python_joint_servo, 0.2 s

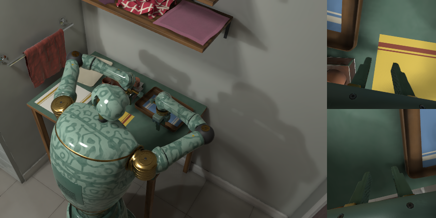R joints 106 26 -95 108 122 -103 24, 470 -75 86, 0 0 -100, 100 1 0, 40. L joints 115 42 -107 116 120 -93 11, 469 168 82, 1 1 -100, -100 0 -1, 40. Torso joints 215. Base. Camera -458 -639 1455, 57 34 -75, 59 -80 8
right.servo_j([1.846, 0.456, -1.665, 1.885, 2.132, -1.797, 0.411])
right.gripper.move(0.040)
left.servo_j([2.000, 0.726, -1.870, 2.023, 2.097, -1.623, 0.188])
left.gripper.move(0.040)
torso.move(0.215)
base.move(0.000, 0.000, 0.000)

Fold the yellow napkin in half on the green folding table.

right.servo_j([1.848, 0.453, -1.667, 1.885, 2.134, -1.797, 0.415])
left.servo_j([2.000, 0.730, -1.870, 2.027, 2.095, -1.622, 0.188])
base.move(-0.012, 0.016, 0.007)
